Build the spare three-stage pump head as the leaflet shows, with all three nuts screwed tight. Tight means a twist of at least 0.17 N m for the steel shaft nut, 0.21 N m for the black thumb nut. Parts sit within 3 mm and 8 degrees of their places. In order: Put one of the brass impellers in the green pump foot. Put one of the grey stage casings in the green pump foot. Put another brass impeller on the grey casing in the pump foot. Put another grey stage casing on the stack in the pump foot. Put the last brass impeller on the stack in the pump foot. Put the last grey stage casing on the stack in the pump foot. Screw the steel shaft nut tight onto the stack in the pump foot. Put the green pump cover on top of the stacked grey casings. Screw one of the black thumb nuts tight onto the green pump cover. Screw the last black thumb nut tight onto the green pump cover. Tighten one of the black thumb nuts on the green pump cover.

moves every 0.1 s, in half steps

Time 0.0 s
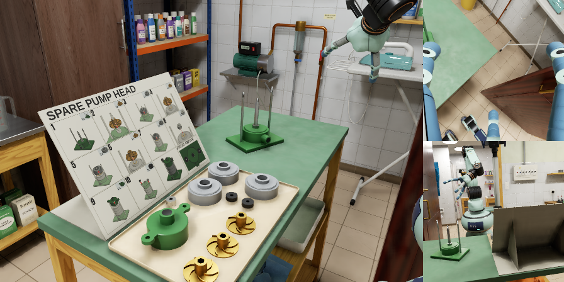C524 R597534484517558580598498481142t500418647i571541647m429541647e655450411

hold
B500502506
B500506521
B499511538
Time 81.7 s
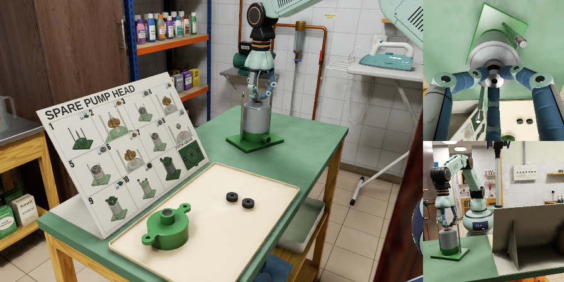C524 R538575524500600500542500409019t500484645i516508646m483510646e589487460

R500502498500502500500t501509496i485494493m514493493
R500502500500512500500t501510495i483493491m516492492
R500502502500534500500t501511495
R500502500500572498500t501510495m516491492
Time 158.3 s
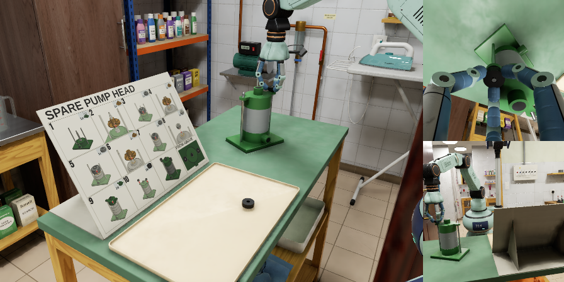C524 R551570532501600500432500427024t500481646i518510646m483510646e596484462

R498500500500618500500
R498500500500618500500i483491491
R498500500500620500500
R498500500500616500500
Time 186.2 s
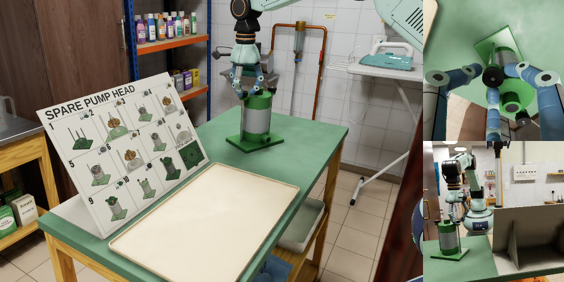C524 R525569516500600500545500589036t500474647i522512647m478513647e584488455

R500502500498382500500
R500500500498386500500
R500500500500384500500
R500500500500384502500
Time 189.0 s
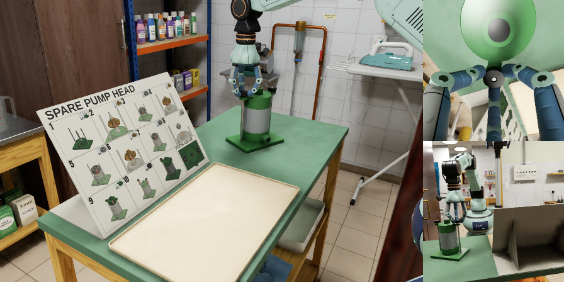C524 R525569516500600500501500400025t500480647i519510647m483511647e584487455

R502500500500618500500t500514493i481491490m517488490
R500500500500616500500t500513494
R500500500500616498500i483492492m516489491
R500498500500618498500
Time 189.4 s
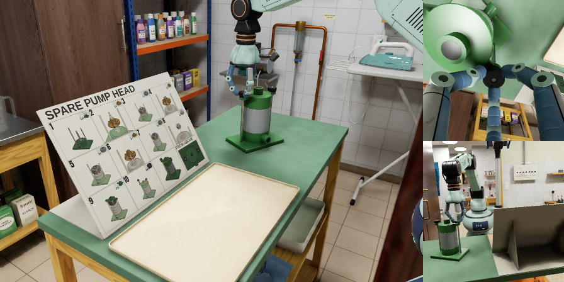C524 R525570516500600500422500437024t500481646i518510646m484511647e584487455

R500498500500618500500
R500500500500616500500
R500500500500616500500
R500500500500616500500
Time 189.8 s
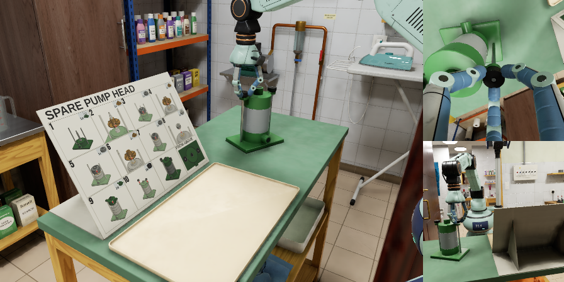C524 R525570516500600500402500521024t500480646i518509646m484511647e584487455

R500500500500618500500m515488491
R500500500500616498500
R500500502500618498500
R500500502500616500500
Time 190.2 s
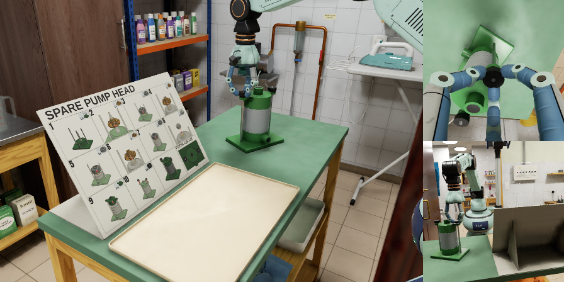C524 R525570516501600500455500589023t500480646i518509646m483510647e584488455

R500498500500618500500
R500500500500618500500
R500500500502614500500
R500498500502616498500
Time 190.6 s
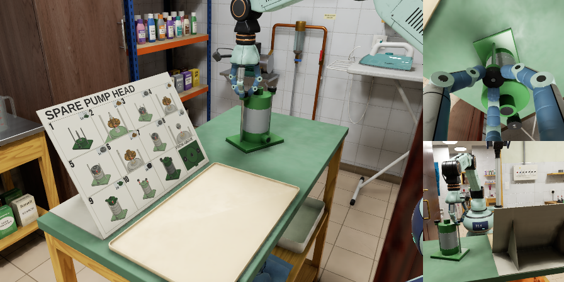C524 R525570516500600500541500591023t500480646i518509646m483510647e584488455

R500500502500618498500
R500500502500616500500
R500500500500618500500
R500500500500618500500
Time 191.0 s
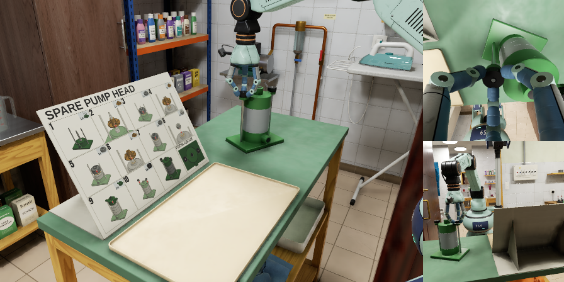C524 R525570516500600499597500525023t500480646i517509646m483510647e584488456

R500500500502616500500
R500500500502616498500
R500500502500608498500
R500500502500568500500
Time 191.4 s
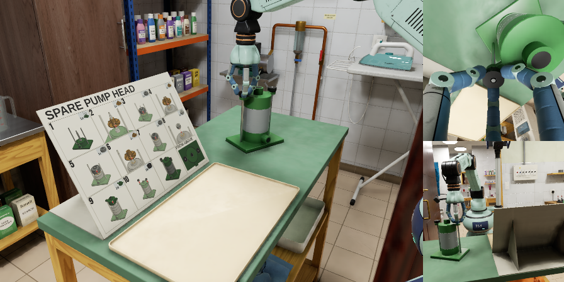C524 R525570516500600500588500452023t500480646i517510646m483510647e584488456

hold
hold
hold
R500498500500498500500t500507497i492496496m508494496
R500498500500494500500t500499500i500499500m501500500
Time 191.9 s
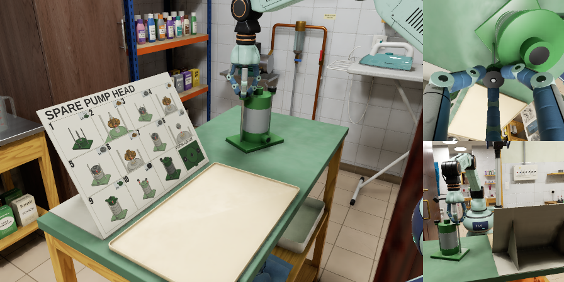C524 R525570516500600500583500444024t500480646i517510646m482510647e584488455

R500496500500486500500t500498500i502501500m498501500
R500496500500472500500t500496500i503502500m497502500
R500496500500436500500t500496500i503502500m497502500
R500500500500402500500
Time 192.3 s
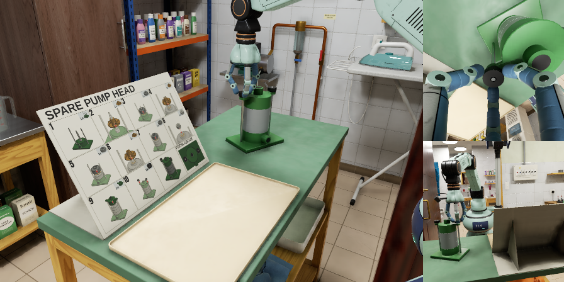C524 R525569516500600500595500468031t500476646i520512647m479512647e584488455

R500500500500388500500t500499500i502501500m498501500
R500500500498382500500
R500500500498384500500t500499500
R500502500500384502500
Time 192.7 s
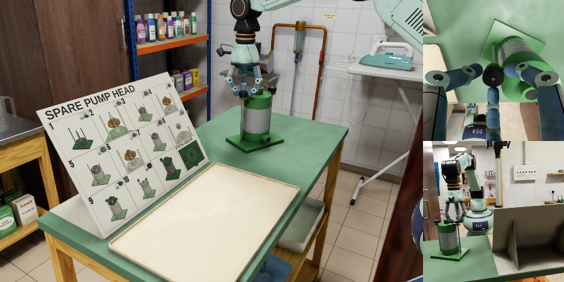C524 R525569516501600500585500553035t500475646i522513647m478513647e584488456

R500500500500386502500
R500498500500384500500
R500500500500384500500
R500502500498384500500
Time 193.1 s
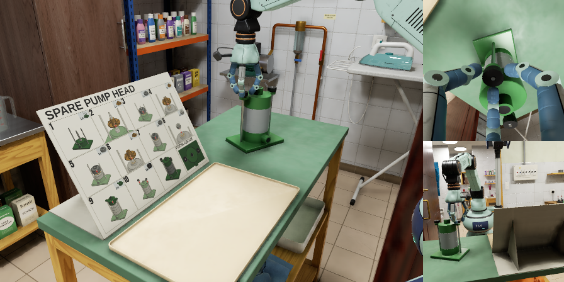C524 R525569516500600500513500599036t500474647i522513647m477513647e584488455

R500500500498384500500
R500500500500382500500
R500500500500384500500
R500500500500386500500
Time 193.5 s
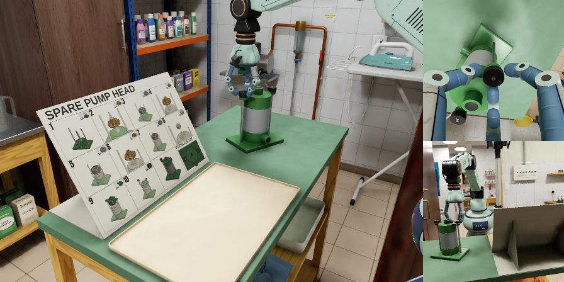C524 R525569516501600501432500573036t500474647i522513647m477513647e584488455

R500500500498384500500
R500500500498382500500
R500500500500384502500
R500500500500382502500
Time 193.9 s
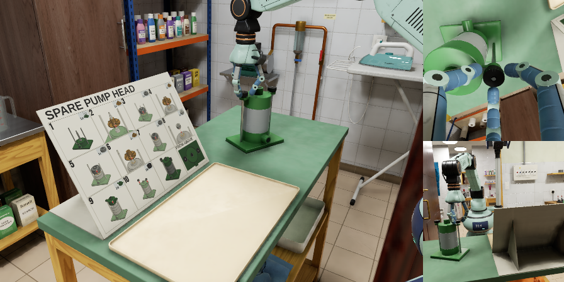C524 R525569516500600500400500504036t500474647i522513647m477513647e584487455

R500500500500382500500
R500500500500384500500
R500500500500386500500
R500500500500386500500
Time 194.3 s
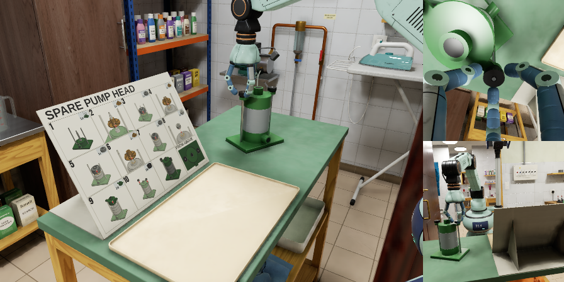C524 R525569516500600500442500418036t500474647i522513647m477513647e584487455

R500500500500382500500
R500500500500382500500
R500500500500384502500
R500500500500392502500
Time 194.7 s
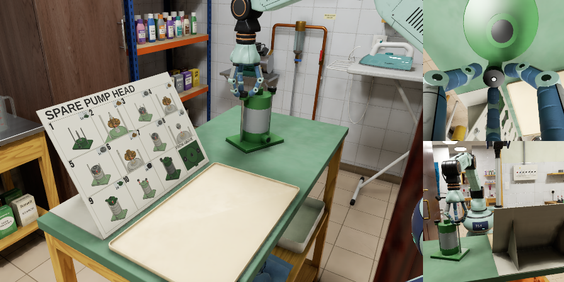C524 R525569516499600500528500404036t500474647i522513647m477513647e584487455

R500500500500434500500
R500500500
R500500500500496500500
hold
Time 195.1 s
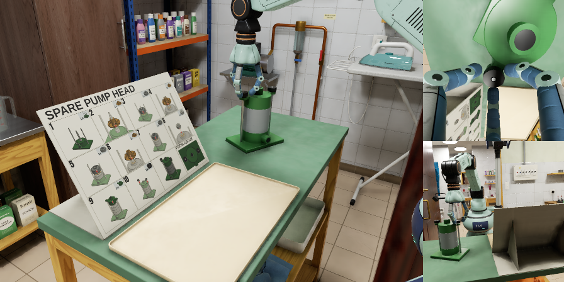C524 R525569516500600500555500417036t500474647i522513647m477513647e584487455

hold
R500502500500504500500t500506500i496498500m506497499
R500504500500506500500t500511500
R500504500500512500500t500507500i496497500
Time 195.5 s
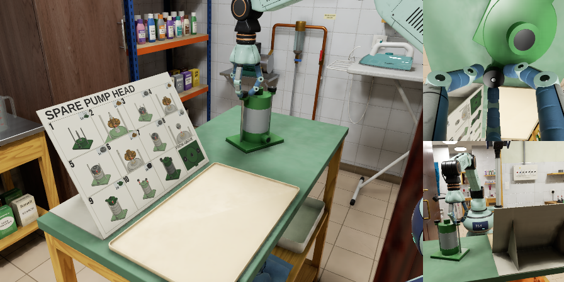C524 R525570516499600500553500415028t500479647i520512647m481511647e584487455

R500500500500524500500t500501500i496497500m501500500
R500500500500562500500t500504498i496498498m504497498
R500502500500598500500t500509496i490495495m510493495
R500502500500612498500t500514494i484493492m516489492
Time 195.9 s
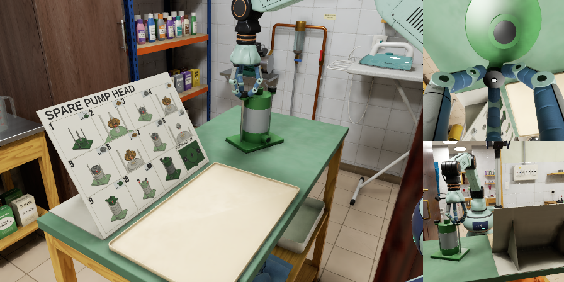C524 R525570516499600500510500401025t500480647i519510646m482511646e584487455

R500500500500616498500i483493491m516489491
R500500500500618500500t500513494
R500500500500618500500
R500500500500616500500
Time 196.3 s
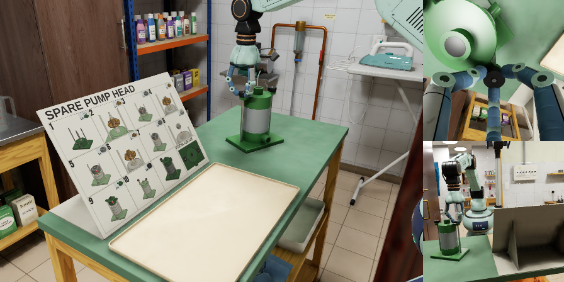C524 R525570516500600500430500429023t500481646i518509646m483511646e584487455

R498500500500618500500
R498498500500616498500
R498500500500618498500i483494492m514489492
R498500500500618500500
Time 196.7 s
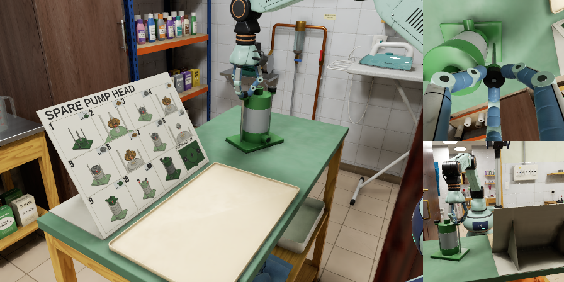C524 R525570516501600500400501499023t500481646i518509646m483511646e584488455

R498498502500616500500
R498500502500618500500
R498500502502618500500
R500500502502616500500
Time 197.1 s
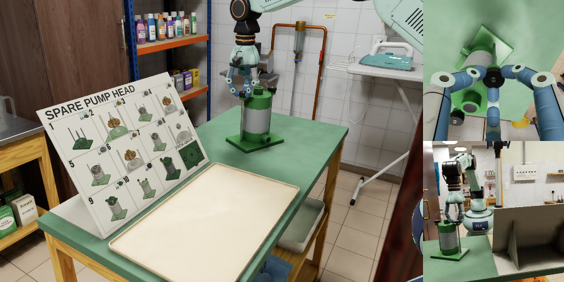C524 R525570515501600500446500584023t500481647i517510646m482510646e584488455

R500500502500616500500
R500500502500616500500
R500500502500616500500
R500500502502620500500
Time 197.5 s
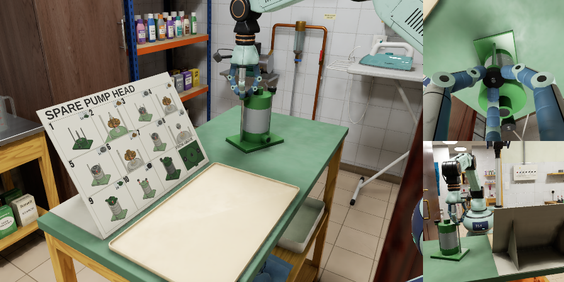C524 R525570515500600499532501595023t500481646i517510646m482510646e584488456

R500500502502616498500
R502500502500616500500
R502500502500616500500
R502500500500616498500
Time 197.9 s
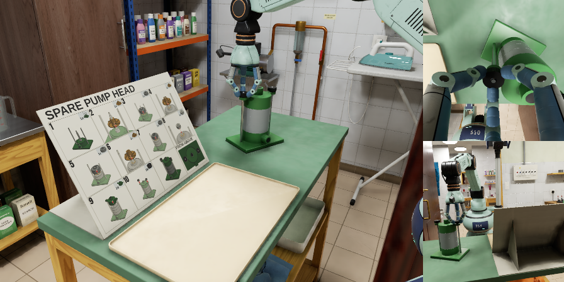C524 R525570516500600499594500535023t500481646i517510646m482509646e584488456

R500500500500618498500
R500500500502618500500
R502500500502608500500
R502500500500568500500
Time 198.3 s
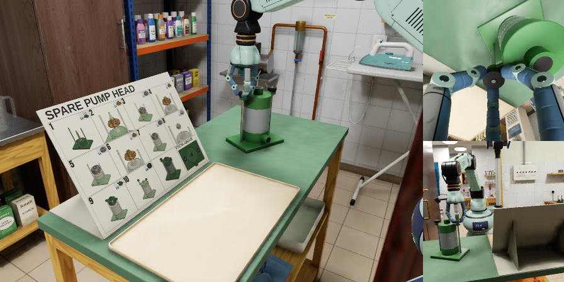C524 R525570516499600500587501451023t500481646i517510646m482510646e584488456

hold
R500498500500504498500
hold
R500500500500500500500
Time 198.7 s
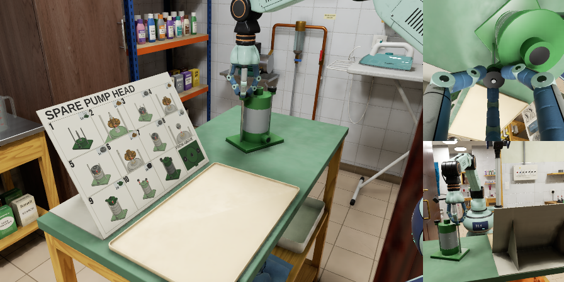C524 R525570516500600500582500442023t500481646i517510646m482510646e584488456

hold
R500498500500498500500t500507497i492496496m508495496
R500498500500496500500t500501500i499500500m501500500
R500496500500490500500t500498500i502501500m498501500
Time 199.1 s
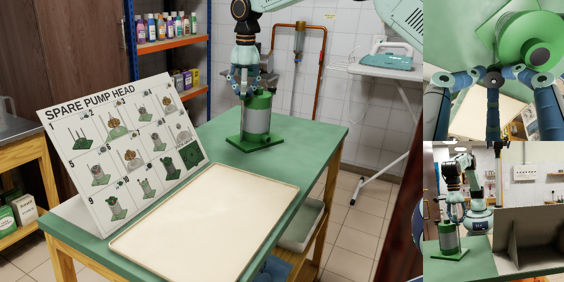C524 R525570516500600500583500443025t500481647i517511646m481510646e584488456

R500494500500482500500t500496500i503502500m497502500
R500494500500456500500t500496500i503502500m497502500
R500498500500418500500t500497500
R500500500500392500500t500497500m499501500
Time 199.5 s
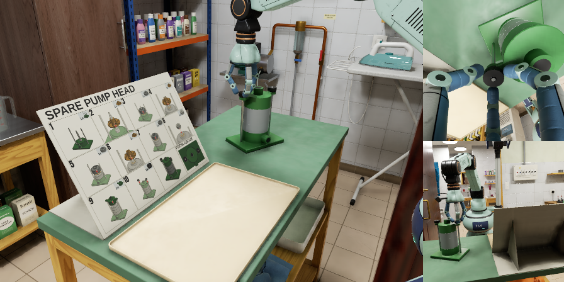C524 R525569516500600500597500477033t500476647i520513646m478512647e584488456

R500500500500386500500i501500500
R500500500498384502500i501500500
R500500498498384502500i501500500
R500500500500384500500i501500500
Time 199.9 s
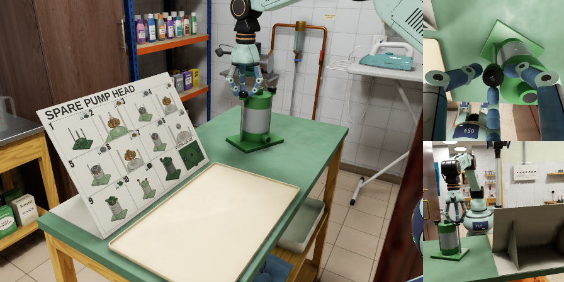C524 R525569516500600499580500561035t500474647i522513646m478512647e584488456

R500500500500386500500
R500500500500386500500
R500500500500386500500
R500500500498386500500
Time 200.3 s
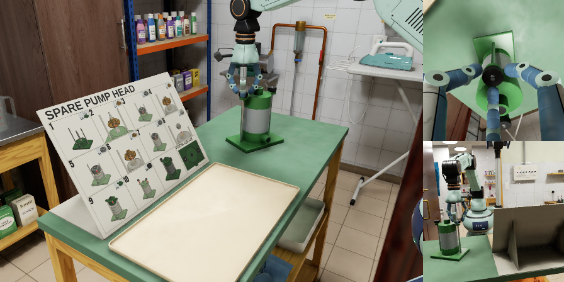C524 R525569516501600500504500600035t500474647i522513646m478512647e584488455

R500500500498386500500
R500500500500382502500
R500500500500382502500
R500500500500386500500
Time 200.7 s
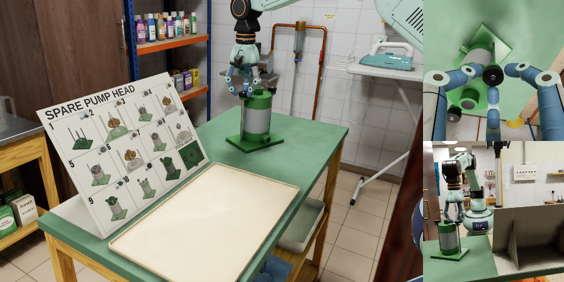C524 R525569516500600500425500567035t500474647i522513646m478512647e584487455

R500500500500384500500
R500500500500384500500
R500500500500384500500
R500500500500384500500
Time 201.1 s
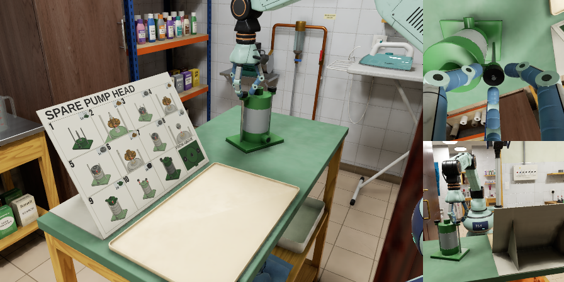C524 R525569516500600501401500484035t500474647i522513646m478512647e584487455

R500500500500384500500
R500500500500382500500
R500500500500384500500
R500500500500412500500
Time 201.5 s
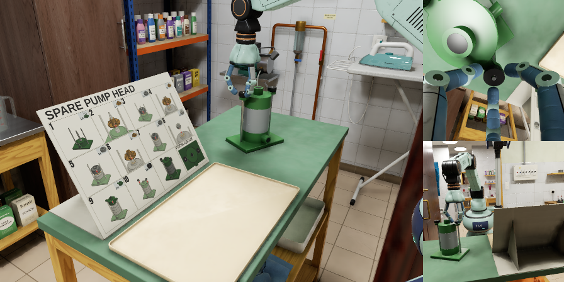C524 R525569516499600501450500413035t500474647i522513646m478512647e584487455

R500500500500458500500
hold
hold
R500504500500502500500t500505500i495497500m505497500
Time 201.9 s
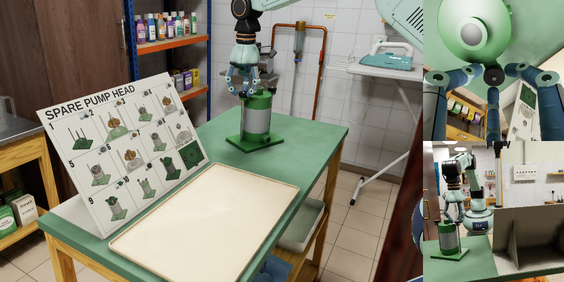C524 R525569516499600500467500406035t500474647i522513646m478512647e584487455

R500506500500506500500i491495500m509495500
R500506500500512500500t500505500i496498500m504498500
R500502500500524500500t500505500i501500500m501500500
R500502500500556500500t500506498i491495496m509495496
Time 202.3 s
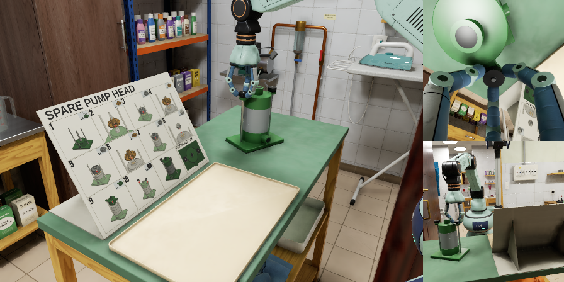C524 R525570516499600500457500410027t500479647i520511647m481511647e584487455

R500502500500588500500t500517491i476487486m523487486
R500500500500604500500t500526484i465481475m533480475
R500500500500604498500t500527483i464482473m534479473
R500498500500604498500t500527483i464482472
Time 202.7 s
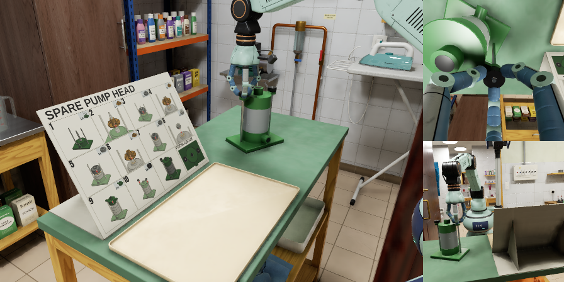C524 R525570516500600501408500461022t500481646i518509646m484510646e584488455

R500498500500606500500i463482472m533479473
R500498500500604500500t500527483
R500498500500606500500
R498498500502604500500
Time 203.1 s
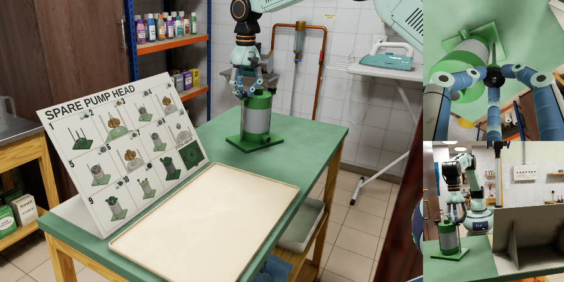C524 R525570516500600500405500530022t500481646i518509646m484510646e584488455

R498498500502604500500
R498500500500604500500
R498500502500604500500
R500500502500590500500
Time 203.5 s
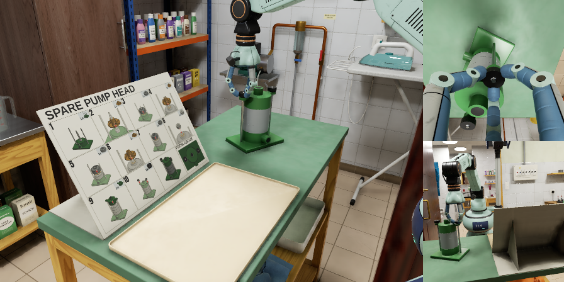C524 R525570516500600500464500593022t500481646i518509646m484509646e584488455

R500500500500570500500i463483472
R500500502500552500500
R498500502500536500500t500526485i465485475m531480475
R500500502500520500500t500521488i470488481m526483481
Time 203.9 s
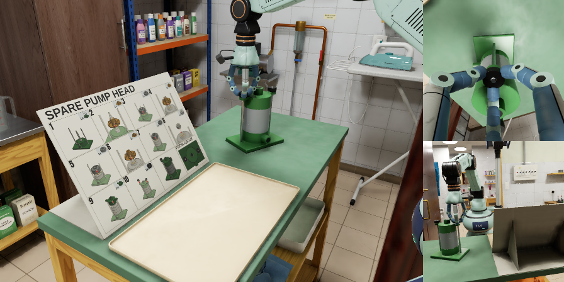C524 R525570516500600500505500600022t500481646i517509646m484509646e584488456

Rt500524487i468486478m530482478
R500500502t500527484i465483474m533480474
Rt500528483i464483472m535480472
R500500502500500500500
R500500502500510500500
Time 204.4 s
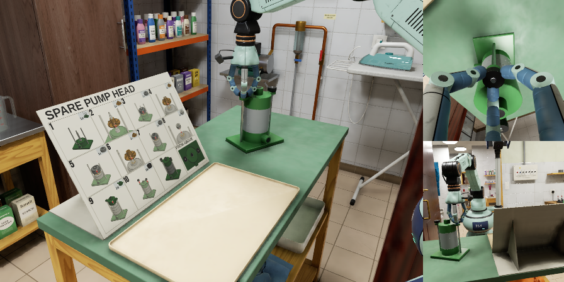C524 R525570516500600500509500600022t500481646i517509646m483509646e584488456

R500500502500522500500
R500500502500532500500
R500500502500536500500
R500500502500538500500
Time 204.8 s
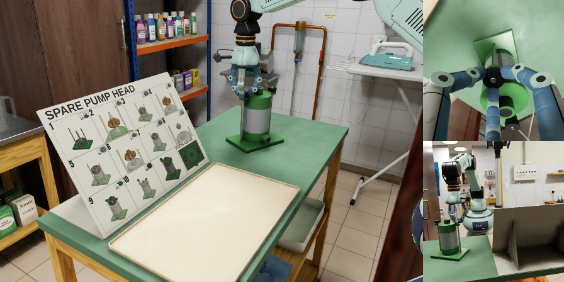C524 R525570516500600500530500595022t500481646i517509646m483509646e584488456

R500500502500538500500
R500500502500534500500
R500500502500532500500
R500500502500532498500
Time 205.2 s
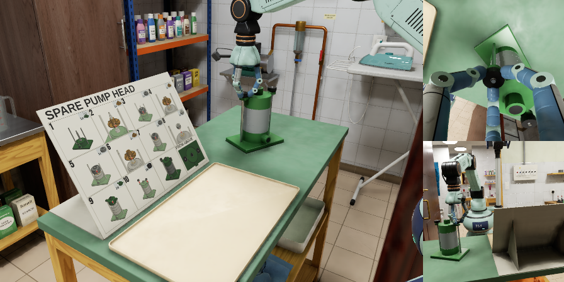C524 R525570516500600499552500585022t500481646i517509646m483509646e584488456

R500500502500532498500
R500500502500530500500
R500500502500530500500
R500500502500532500500
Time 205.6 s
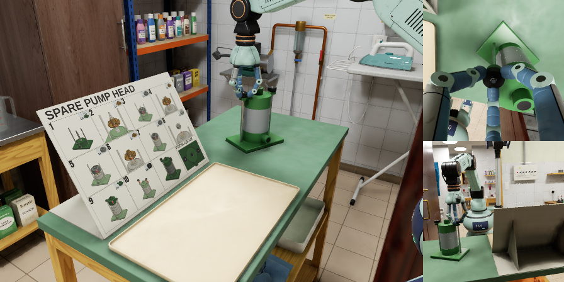C524 R525570516500600499571500571022t500481646i517509646m484509646e584488456

R500500502502532500500
R500500502502530500500
R500500502500530500500
R500500502500532500500i463485472m533478472
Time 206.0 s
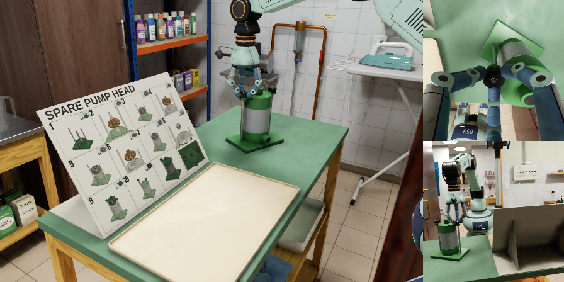C524 R525571515500600500587500550022t500481645i518508646m484510646e584488456

R500500502500532500500
R500498502500532500500
R500498502500532500500
R500500502500532500500
